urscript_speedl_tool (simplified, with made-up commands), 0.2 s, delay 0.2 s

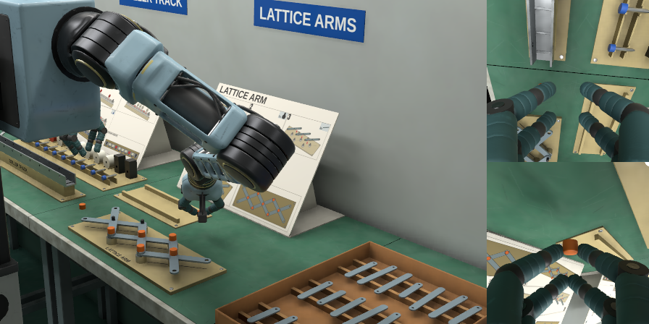R -88 578 1421, -6 71 70, -100 -1 -7, 12, tips 18 -11 131, 19 17 132, -19 7 130, -19 -6 130. L -393 531 1665, 10 99 -9, 68 0 73, 23, tips 19 20 131, 19 -20 131, -19 -20 132, -19 20 131. Base. Camera 662, 0 32 95, 100 -1 0

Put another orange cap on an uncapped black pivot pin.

right: speedl(in_tool([-0.023, 0.208, 0.030, 0.00, 0.00, 0.00]), a=5)
right: rq_move(255)
right: set_thumb([0.000, 0.000, 0.000])
right: set_index([0.000, 0.000, 0.000])
right: set_middle([0.000, 0.000, 0.000])
right: set_ring([0.000, 0.000, 0.000])
left: speedl(in_tool([0.000, 0.000, 0.000, 0.00, 0.00, 0.00]), a=5)
left: rq_move(202)
left: set_thumb([0.000, 0.000, 0.000])
left: set_index([0.000, 0.000, 0.000])
left: set_middle([0.000, 0.000, 0.000])
left: set_ring([0.000, 0.000, 0.000])
set_base([0.000, 0.000, 0.00])
